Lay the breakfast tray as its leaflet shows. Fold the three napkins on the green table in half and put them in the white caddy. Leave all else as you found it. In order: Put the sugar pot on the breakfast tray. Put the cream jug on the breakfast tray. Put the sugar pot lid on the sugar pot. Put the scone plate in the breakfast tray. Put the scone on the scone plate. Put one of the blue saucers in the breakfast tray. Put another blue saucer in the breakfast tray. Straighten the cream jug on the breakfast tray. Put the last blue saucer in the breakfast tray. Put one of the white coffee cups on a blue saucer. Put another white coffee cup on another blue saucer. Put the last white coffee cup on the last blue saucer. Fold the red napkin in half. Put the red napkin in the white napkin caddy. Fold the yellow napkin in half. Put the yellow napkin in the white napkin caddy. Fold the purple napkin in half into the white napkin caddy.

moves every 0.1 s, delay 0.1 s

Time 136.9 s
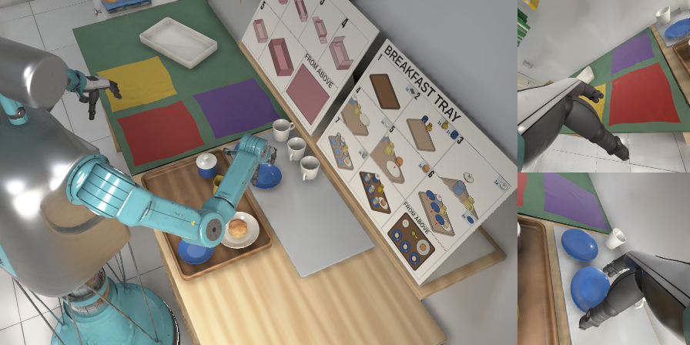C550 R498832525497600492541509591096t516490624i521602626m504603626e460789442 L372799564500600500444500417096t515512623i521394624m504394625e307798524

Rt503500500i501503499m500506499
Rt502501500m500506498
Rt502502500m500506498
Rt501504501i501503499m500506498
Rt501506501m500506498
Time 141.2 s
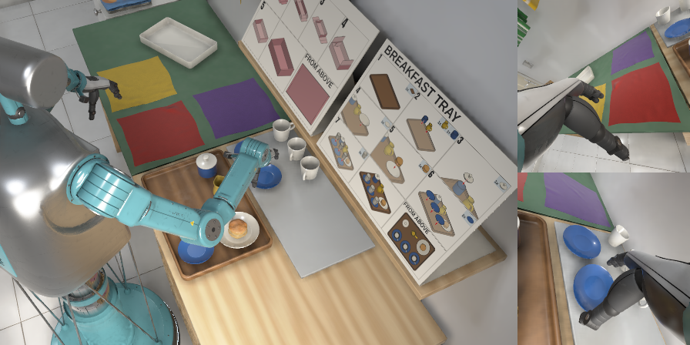C550 R498836525496600492541509591096t519495623i523621617m504633617e459789442 L372799564500600500444500417096t515512623i521394624m504394625e307798524

Rt501497500i501505497
Rt501497500i500502499
Rt501496499
Rt501496499i500501499
Rt501496499
Rt501497499
Rt501498499
Rt501498499
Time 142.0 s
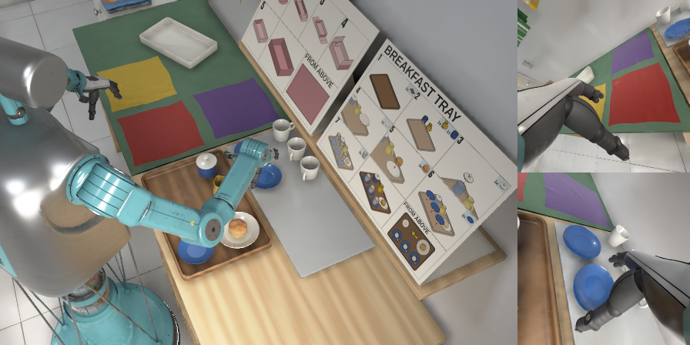C550 R498836525496600492541509591096t521485620i524628612m504633617e459789442 L372799564500600500444500417096t515512623i521394624m504394625e307798524

Rt501498500i500499501
hold
Rt501499500
Rt501499500
hold
Rt501500500
Rt501500500i500501499
Rt501500500
Rt501500500
Rt501500500
Rt501500500
Rt501500500
Rt501500500
Rt501500500
Rt501500500
Rt501500500
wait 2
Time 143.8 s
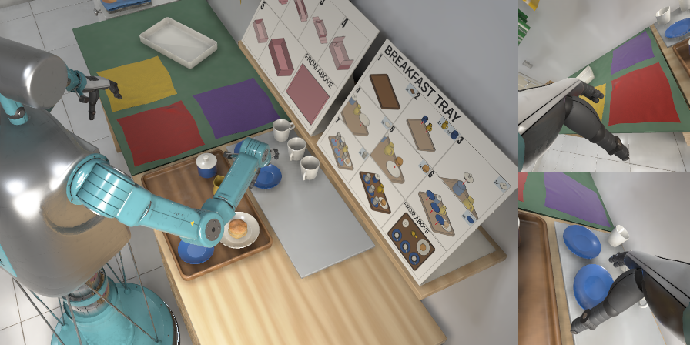C550 R498836525496600492541509591096t526483620i524628612m504633617e459789442 L372799564500600500444500417096t515512623i521394624m504394625e307798524

Rt502501501i500499501
Rt501500500
Rt498500500
Rt495501500
Rt497500500
Rt501500500
Rt501500500
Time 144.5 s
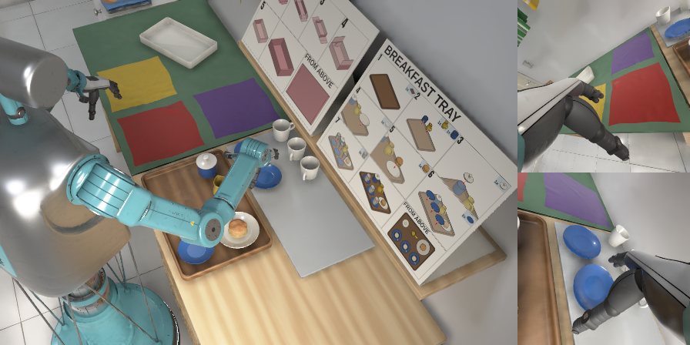C550 R498836525496600492541509591096t524483621i524627613m504633617e459789442 L372799564500600500444500417096t515512623i521394624m504394625e307798524

Rt501500500
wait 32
Rt502501501
Rt501500500
Rt499500500
Rt496500500
Rt498500500
hold
hold
hold
hold
hold
hold
hold
hold
hold
hold
hold
hold
hold
hold
Rt500499499i500501499
Rt499494498i499502498m500500499
Rt496488494i498501497m500501496
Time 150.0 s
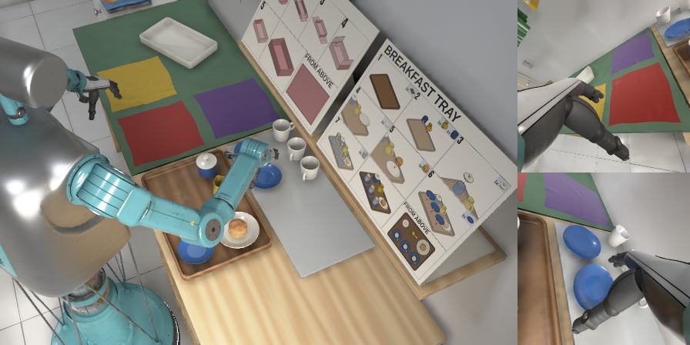C550 R498836525496600492541509591096t523484621i524627613m504633617e459789442 L372799564500600500444500417096t515512623i521394624m504394625e307798524

Rt493484489i498502495m500494496
Rt497485487i498504495m500498494
Rt494491491i499502497m500501494
Rt497496495m500502495
hold
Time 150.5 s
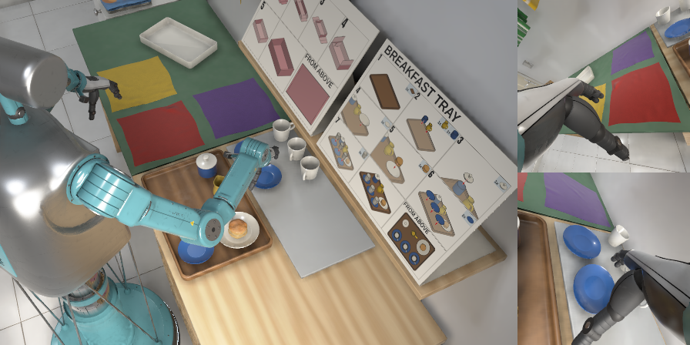C550 R498836525496600492541509591096t517465608i521631607m504630611e459789442 L372799564500600500444500417096t515512623i521394624m504394625e307798524

hold
R500501501501500499500t500505505i500493505m500492506
R501502502t500512509i500487510m500487510
R501503504503500499500t500512509i500488510m500488510
R502504506505500498500t500509507i500496504m500495504
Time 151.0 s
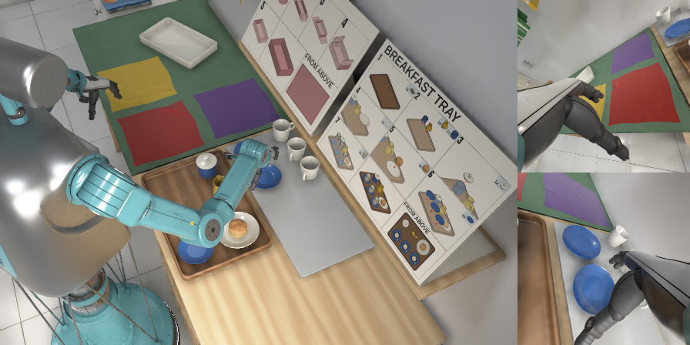C550 R498836525497600493541508591096t515471613i521621614m504622616e459789442 L372799564500600500444500417096t515512623i521394624m504394625e307798524

R502506507505500497500t500503503i500499500
R503506506505500497500t500496497i500497501m500498500
R502507505504500498500t500493495i500497502m500498501
R502507503503500498500t500500499
R501507502502500499500t500504503
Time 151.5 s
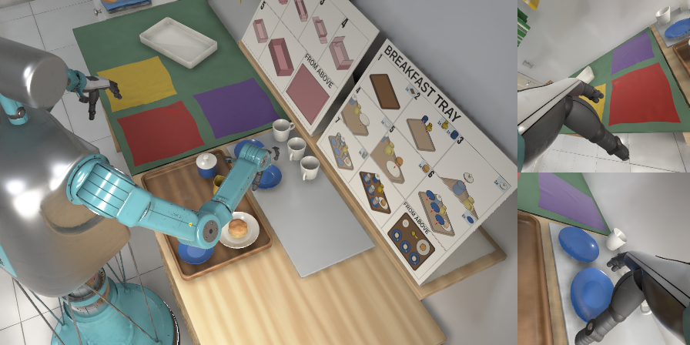C550 R499839529501600502541498591096t515472614i521616618m504617619e457790442 L372799564500600500444500417096t515512623i521394624m504394625e307798524

R500508501t500504503
R500508500t500503502
R500506500t500501500i500498501m500498501
R500505500t500499500i500500499m500500501
Rt501500500i500501500
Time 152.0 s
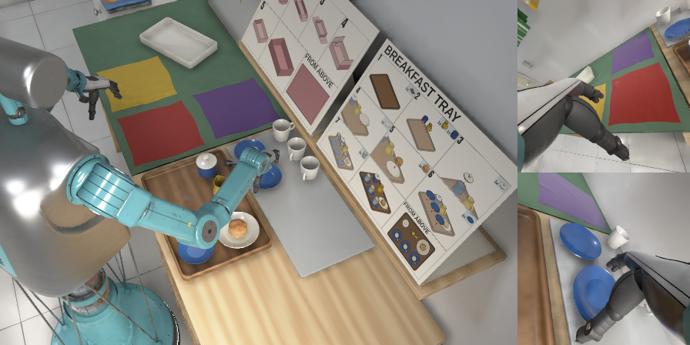C550 R499843529501600503541497591096t515477617i521615619m504616620e456791442 L372799564500600500444500417096t515512623i521394624m504394625e307798524

R500501500
Rt500501500m500500499
Ri500499500
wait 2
Rt500505503i500493504m500495503
Rt500511506i500489506m500489506
Ri500488506m500489506
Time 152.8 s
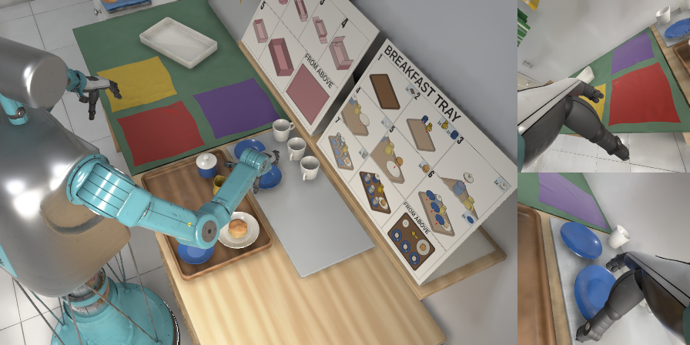C550 R499844529501600503541497591096t515480619i521612620m504614621e456791442 L372799564500600500444500417096t515512623i521394624m504394625e307798524

Rt500505503i500495503m500491504
Rt500499499i500502499m500496501
Rt500503501i499500500m500499500
Rt500508502i500496501m500499500
Rt500513504i500493502m500497501
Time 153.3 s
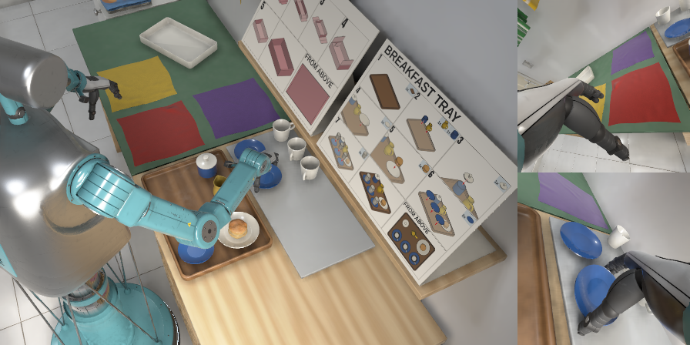C550 R499844529501600503541497591096t515486622i521607623m504605625e456791442 L372799564500600500444500417096t515512623i521394624m504394625e307798524

Rt500513503i500493502m500496500
Rt500512503m500495501
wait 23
R500499500
R500498500
R501496499
R502495497
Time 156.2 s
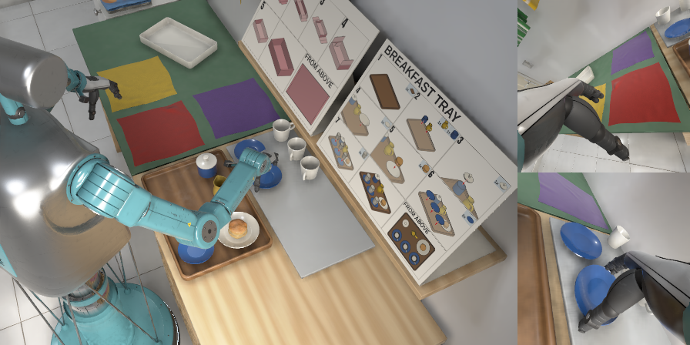C550 R499843529501600502541497591096t515488623i521606624m504604626e456791442 L372799564500600500444500417096t515512623i521394624m504394625e307798524

R503495495
R502496495
R502496496
hold
hold
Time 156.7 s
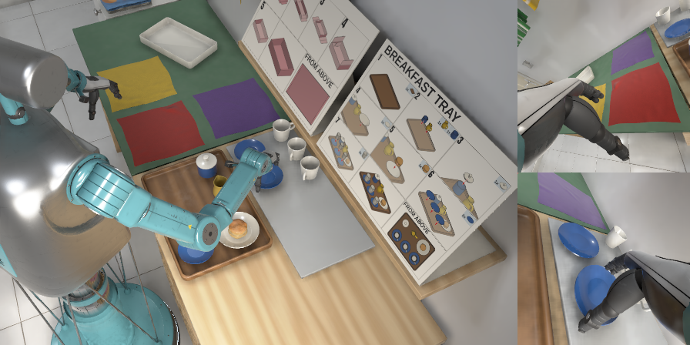C550 R500841527501600503541497591096t515488623i521606624m504604626e457791440 L372799564500600500444500417096t515512623i521394624m504394625e307798524

hold
R501500498i499493502m501495500
R502500495
R505500490
R507499485
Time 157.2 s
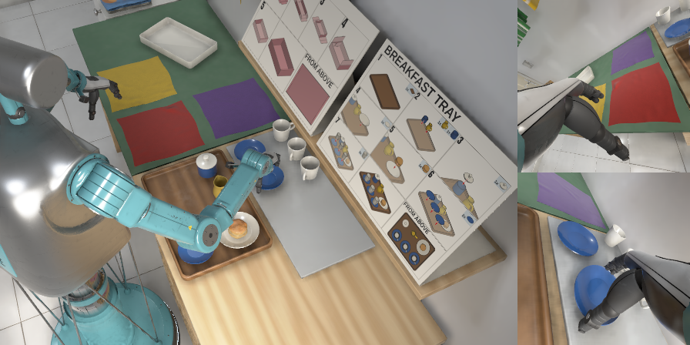C550 R501841526501600503541497591096t515488623i521606624m504604625e457791439 L372799564500600500444500417096t515512623i521394624m504394625e307798524

R509499482
R509500480
R509500481
R508499483
R506500488
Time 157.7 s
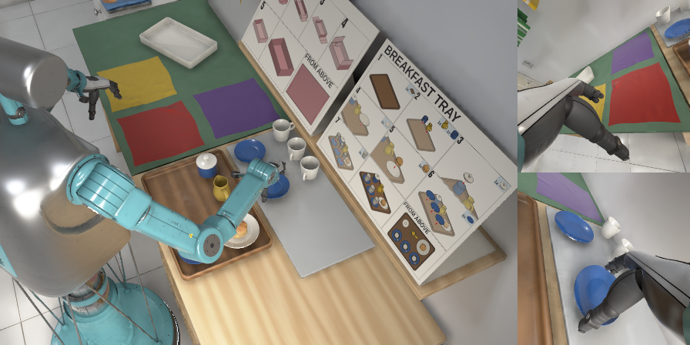C550 R505841516501600503541497591096t515488623i521606624m504604625e459791432 L372799564500600500444500417096t515512623i521394624m504394625e307798524

R504500492
hold
hold
hold
R501499498
R502499496
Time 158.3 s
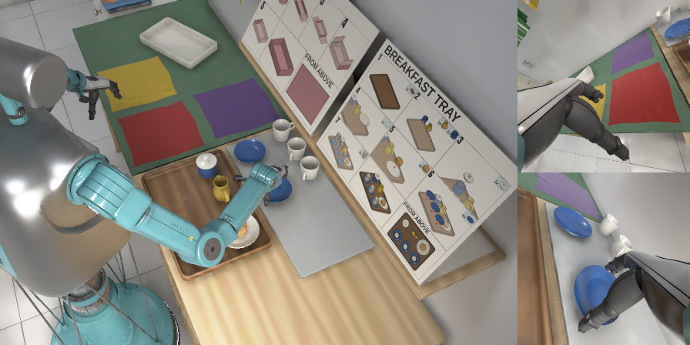C550 R507841513501600503541497591096t515488623i521606624m504604625e460791429 L372799564500600500444500417096t515512623i521394624m504394625e307798524

R503500493
R504500490
R506500486
R508500483t499510503
R509500482
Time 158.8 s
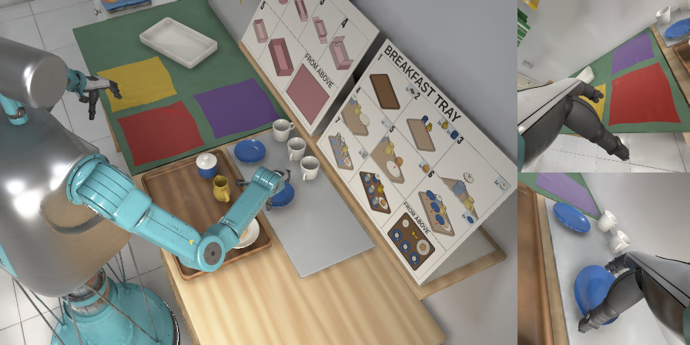C550 R509841508501600503541497591096t515488623i521606624m504604625e461790425 L372799564500600500444500417096t515512623i521394624m504394625e307798524

R509499483
R507500484
R506500487t501511503i499492503m500492501
R504502490i500495502m499496500
R502502494t500502501i501498501
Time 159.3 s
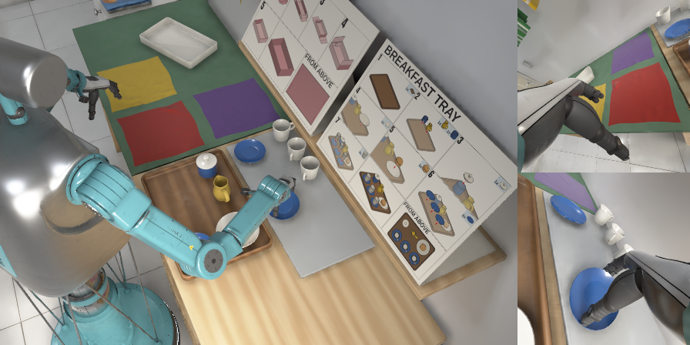C550 R513840501501600503541497591086t515497626i520599626m505598626e462789419 L372799564500600500444500417096t515512623i521394624m504394625e307798524

R500502497t500499500i501500500
R500502498t500497499m500501500
R500502499t500496499i500501500
Ri500503499m500502500
Rt500496499m500504500
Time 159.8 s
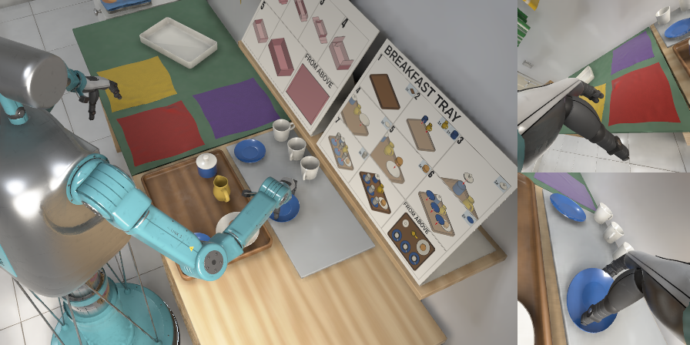C550 R514841499501600503541497591087t515496625i521599626m504597626e463788418 L372799564500600500444500417096t515512623i521394624m504394625e307798524

Rt500496499i500503499m500506499
Rt499490497i500508497m500510497
Rt500485493i500514493m500514494
Rt499484492i500514492m500514494
Rt498487492
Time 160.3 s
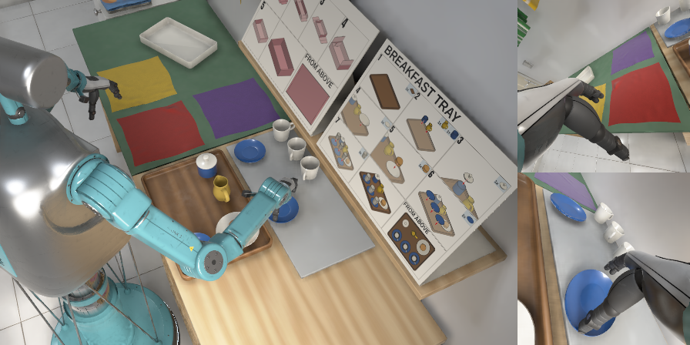C550 R514841499501600503541497591096t515484621i521610622m504611621e462788418 L372799564500600500444500417096t515512623i521394624m504394625e307798524

Rt500492495
Rt501498499
R500499500t503501501
R500498500t501502501
hold
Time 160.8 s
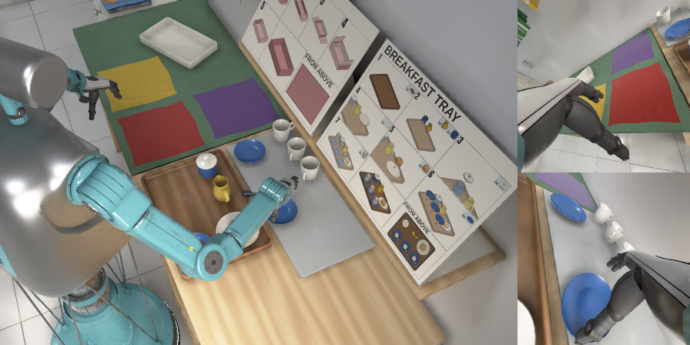C550 R513841499501600503541497591096t516476616i521617617m504618619e462788418 L372799564500600500444500417096t515512623i521394624m504394625e307798524

R500499500
R500499500
hold
R500499500
R500499500
hold
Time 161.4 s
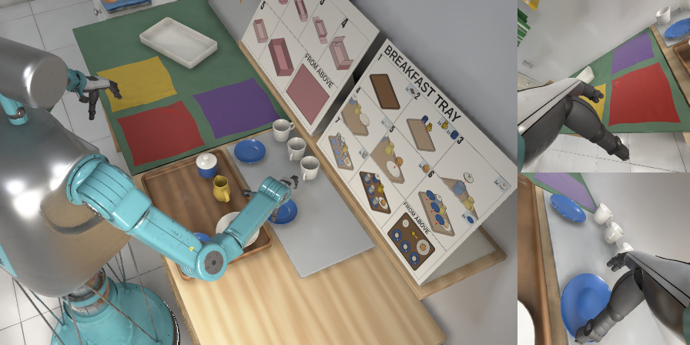C550 R514840499501600503541497591096t516477617i521617617m504618619e463788418 L372799564500600500444500417096t515512623i521394624m504394625e307798524

hold
R499500499500501500500t500501501i500499501m500497502
R498500497501503499500t500504503i500497503m500495504
R497500495502505499500i500496503m500495503e490507494
R496500493502506499500t500504502i500495503
R495500492502507499500
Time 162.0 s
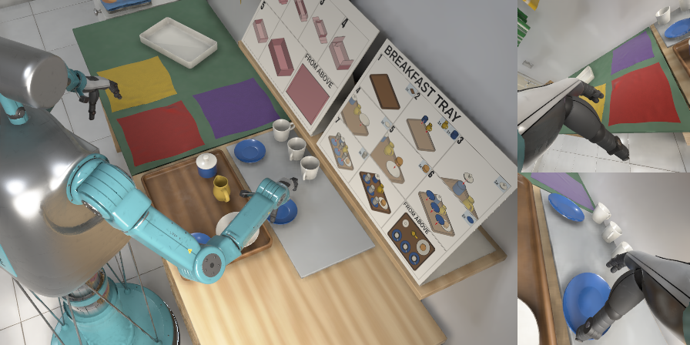C550 R513840498502600504545495589096t515479619i521615619m504613622e461790416 L372799564500600500444500417096t515512623i521394624m504394625e307798524

R495501492502507499500t500499499m500499500
R496502494501505499500t500502500i500497501m500497501
R497503497500503499500t500501500i499500500m501500500
R499503499500501500500i500498501m500499501
R500503499i500501500m500501500
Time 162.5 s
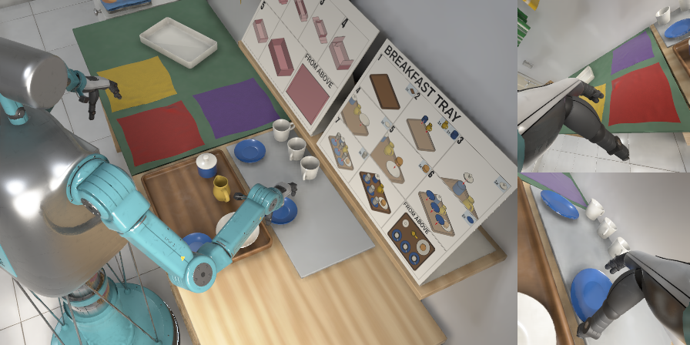C550 R511840495504600506553492584096t515482619i521610621m504611622e456792412 L372799564500600500444500417096t515512623i521394624m504394625e307798524

Rt500501500i500499500m500499500
R500501500t500500501i500501499m500501499
Rm500501500
Rm500501500
Ri500501500
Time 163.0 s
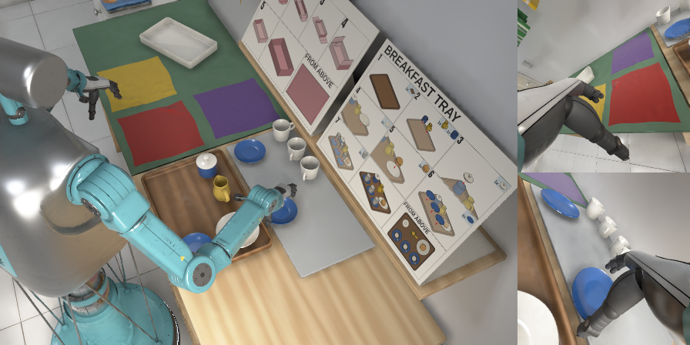C550 R511841495504600506553493584096t515482620i521611621m504612622e455793412 L372799564500600500444500417096t515512623i521394624m504394625e307798524

hold
R500502500
R500503500
R500504500
R500503500
R499503500
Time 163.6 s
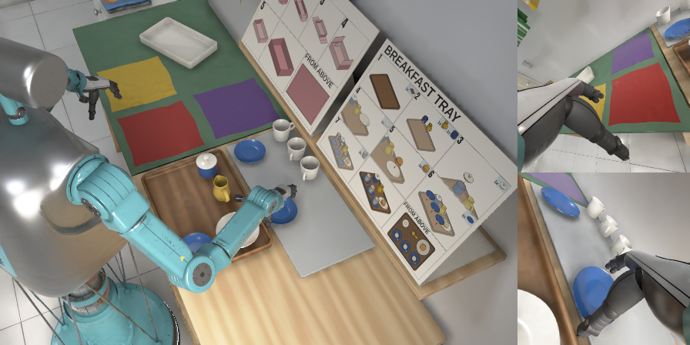C550 R511842495504600506553493584096t515483620i521612621m504612622e455793413 L372799564500600500444500417096t515512623i521394624m504394625e307798524

R500503500
R500503500
R500503500
R500503500
R500503500
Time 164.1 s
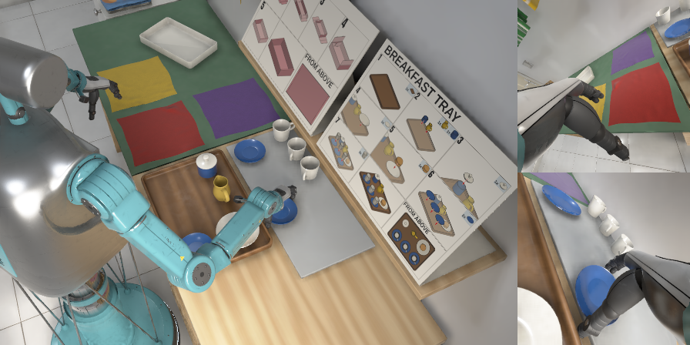C550 R511844495504600506553493584096t515483620i521612621m504612622e455793413 L372799564500600500444500417096t515512623i521394624m504394625e307798524

hold
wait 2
Rt500506503i500495503m500495503
hold
Ri500493503m500495502
Rt500502501i500497501m500499500
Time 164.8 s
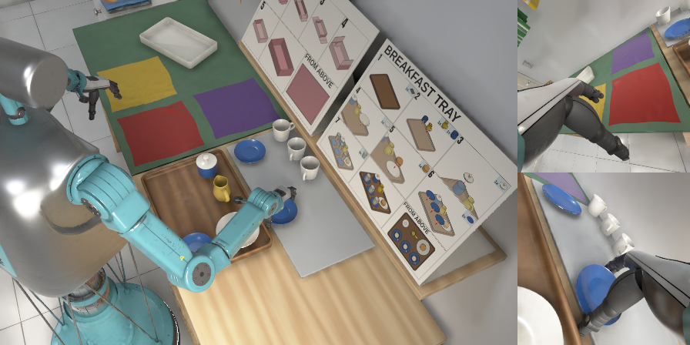C550 R511844495504600506553493584096t515486622i521609623m504609625e455793413 L372799564500600500444500417096t515512623i521394624m504394625e307798524

Rt500507502i500495502m500499500
Rt500512503i500493502m500498500
Rt500514504i500491503m500496501
Rt500512503i499492502m500497500
Rt501512503
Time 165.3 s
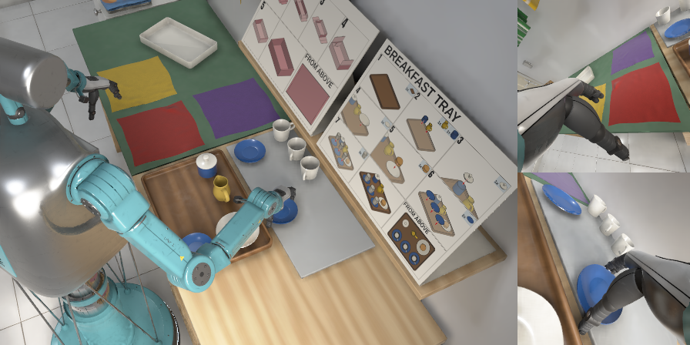C550 R511844495504600506553493584096t515487622i522608623m504606625e455793413 L372799564500600500444500417096t515512623i521394624m504394625e307798524

Ri499491503
Rt500512503
Rt499510502i500493502m500499500
Rt499507502i500495501m500501500
Rt499505501i500497501
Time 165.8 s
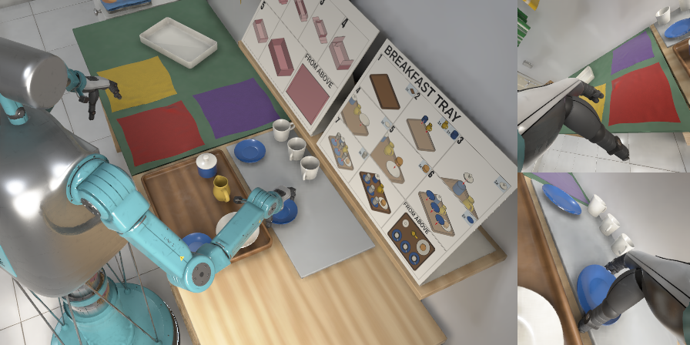C550 R511844495504600506553492584096t516488623i521607624m504605625e455793413 L372799564500600500444500417096t515512623i521394624m504394625e307798524

Rt499503501i500498501
Rm500501500
Rt500502501i500498501
Rm500501500
Rt500504501
Rt500509502i499495502m500499500
Rt499513503i499492502m500497500
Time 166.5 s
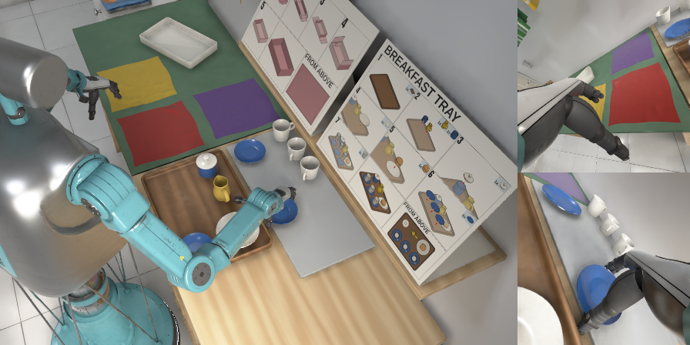C550 R511844495504600506553492584096t516486622i521608623m504607625e455793413 L372799564500600500444500417096t515512623i521394624m504394625e307798524

hold
Rt499513503i500489503m500494501
Rt499510503i500492503m500496501
Rt499509503i500493503
Rt500508502i499494502m500499500
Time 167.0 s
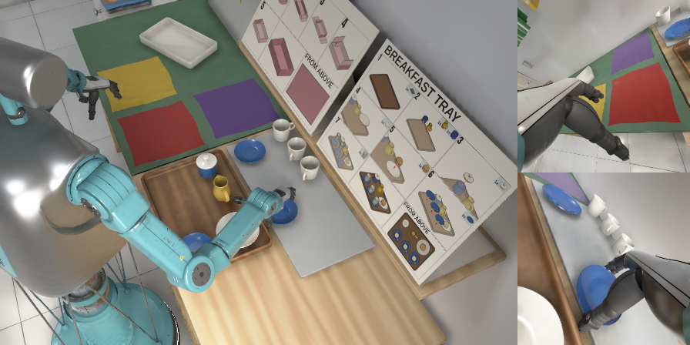C550 R511844495504600506553492584096t515487623i521606624m504604625e455793413 L372799564500600500444500417096t515512623i521394624m504394625e307798524

Rt500513503i499492502m500497500
Rt500518504i499490503m500496500
hold
Rt500514504i499492503m501498501
R500500499t500511503i500494502
R500499499t500512503
R500498500t500516504i499490503m500495500
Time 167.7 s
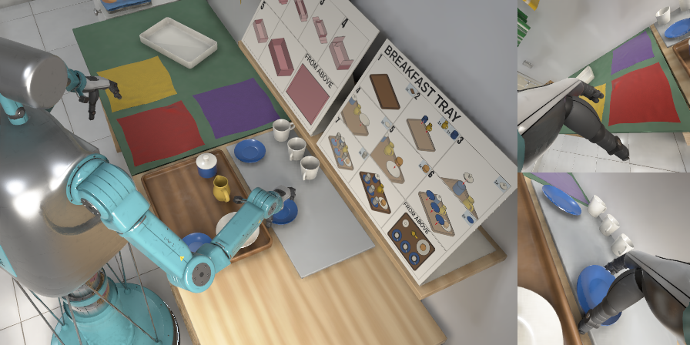C550 R511844495504600506553492584096t515487623i521606624m504604626e455793413 L372799564500600500444500417096t515512623i521394624m504394625e307798524

R500496500t500517504i499489503
R501495500
Rt500516504
R500498501
hold
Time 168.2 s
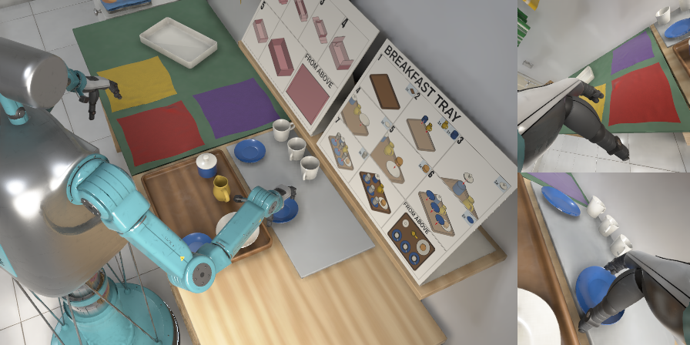C550 R511843495504600506553493584096t515488623i522606624m504605625e455793412 L372799564500600500444500417096t515512623i521394624m504394625e307798524

hold
hold
hold
Rt500513503i499491503m501494501
hold
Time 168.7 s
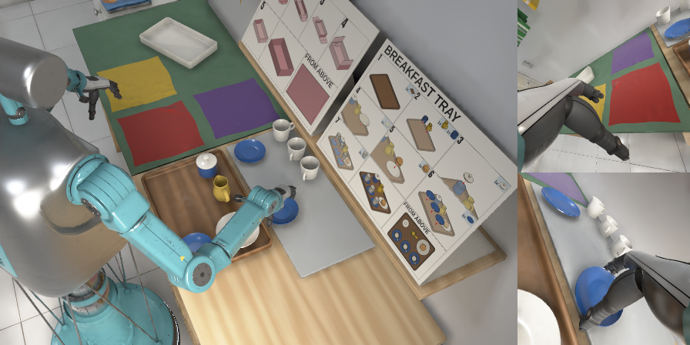C550 R511842495504600506553493584096t515489624i522605624m504604625e455793413 L372799564500600500444500417096t515512623i521394624m504394625e307798524

hold
hold
Rt500514503
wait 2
Rt501513503i498492502
Rt501510503i498494502m501496501
Rt500508502i499495501m501497500
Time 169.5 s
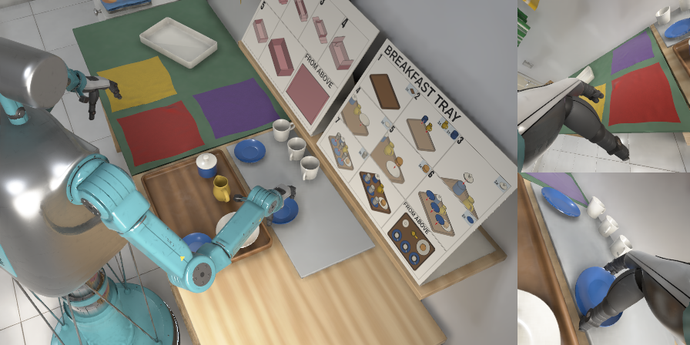C550 R511842495504600506553493584096t515489623i521605624m504604625e455793413 L372799564500600500444500417096t515512623i521394624m504394625e307798524

Rt500507502
Rt500511503i499493502m501496500
Rt500515504i499491503m501495501
hold
hold
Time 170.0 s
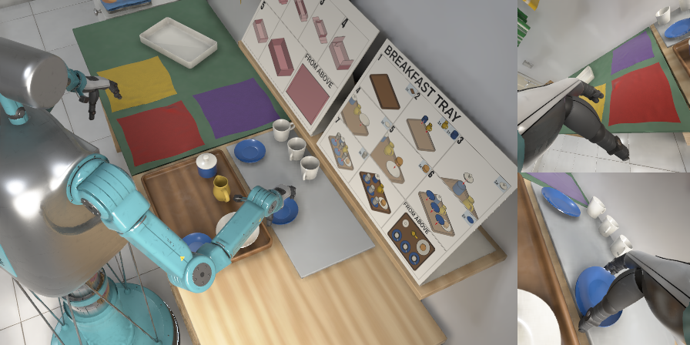C550 R511842495504600506553493584096t515489623i521605624m504604625e455793413 L372799564500600500444500417096t515512623i521394624m504394625e307798524

Rm501494500
hold
hold
Rt500513503i499492502m501495500
Rt500512503i499493502m501496501
hold
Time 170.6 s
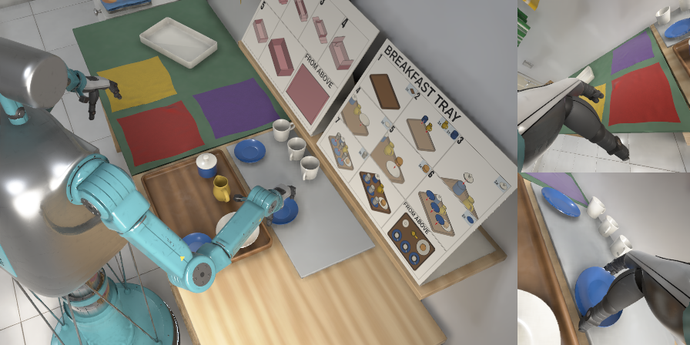C550 R511842495504600506553493584096t515489623i521605624m504603625e455793413 L372799564500600500444500417096t515512623i521394624m504394625e307798524

Rt499514503
Rt499515504i499493502m501496500
hold
Rt500516504
hold
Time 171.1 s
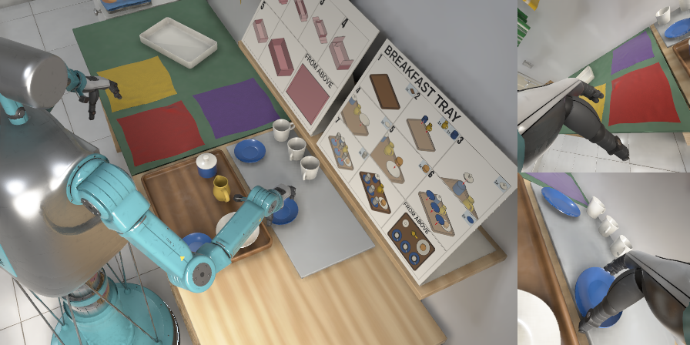C550 R511842495504600506553493584096t515488623i521604625m504603626e455793413 L372799564500600500444500417096t515512623i521394624m504394625e307798524

hold
hold
Rt500514504i499494502
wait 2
Rt501513503i499494501
Rt501512503
Rt501513503
Rt500515504i499493502
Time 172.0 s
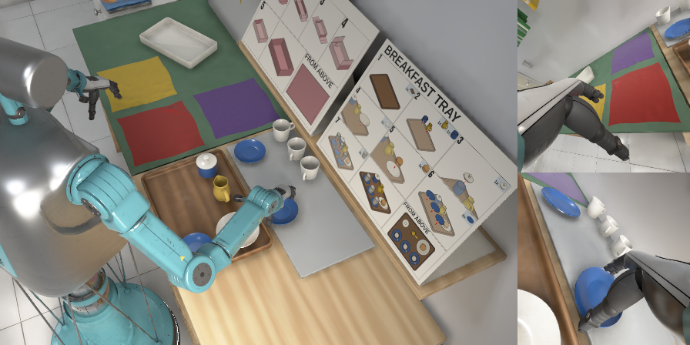C550 R511842495504600506553493584096t516488623i521604625m504603626e455793413 L372799564500600500444500417096t515512623i521394624m504394625e307798524

Rt500516504
hold
hold
hold
Rt500508502i499497501m501498500
R500502500t500499500i500501500m500499500
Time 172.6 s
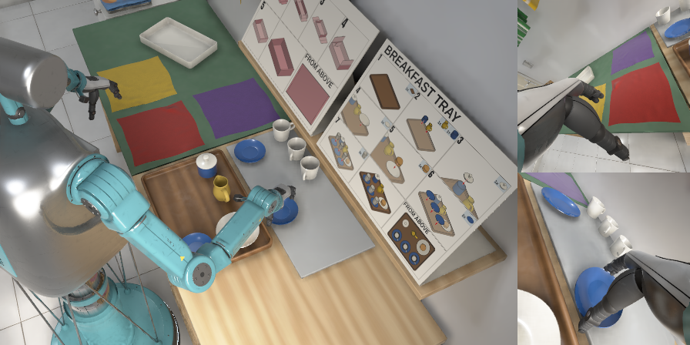C550 R511842495504600506553493584096t515488623i521604625m504603626e455793413 L372799564500600500444500417096t515512623i521394624m504394625e307798524

R501502500499501501500m500501500
R501502500498501501500t500499499i500502499m500502500
R500502501498500501500t500499499i500502499m500503499
R500502501498500501500t500498499i500503499m500503499
Rt500495498i500508496m500506497
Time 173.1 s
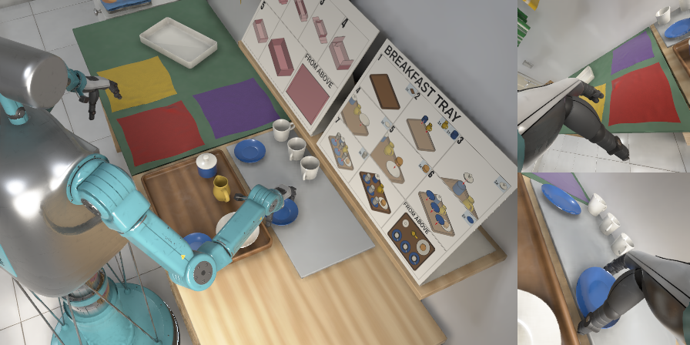C550 R511843495502600504554496584096t515485622i521605625m504606625e456793414 L372799564500600500444500417096t515512623i521394624m504394625e307798524

R501501500t500497498i500508495
R500501500t500499499i500504497
Rt501501500i500501499
R500500500t500501500
hold
